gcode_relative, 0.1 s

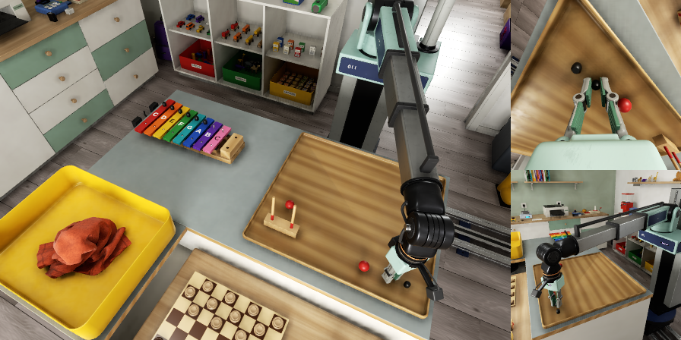R 885 261 20, 0 0 -100, 72 -70 0, 14. Camera 1326 92 812, -58 -29 -76, -45 89 0

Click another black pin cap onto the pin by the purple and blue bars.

G91 G1 X0.0 Y0.0 Z3.5 A0.0 B0.0 C0.0 S0.0
